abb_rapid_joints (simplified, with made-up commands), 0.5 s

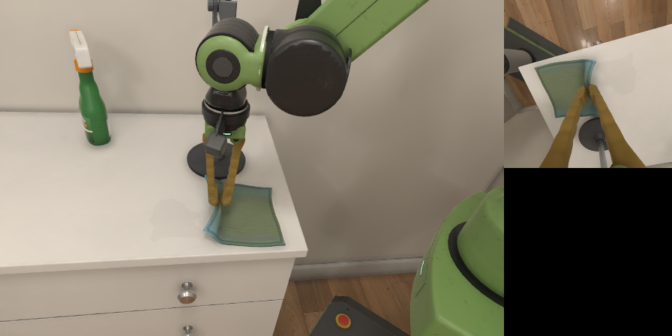R joints -28 15 142 0 89 76, 501 244 56, 0 1 -100, 74 67 1, 2. Torso joints 169. Camera 221 599 491, 41 -66 -63, -80 -60 10
MoveAbsJ [-28.2,14.8,141.6,-0.2,88.9,75.8], v10, fine, tool0;
g_MoveTo 1.6;
Set_torso [169.0];

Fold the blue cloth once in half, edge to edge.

MoveAbsJ [-26.2,8.8,142.7,-0.2,89.0,73.8], v150, fine, tool0;
g_MoveTo 0.0;
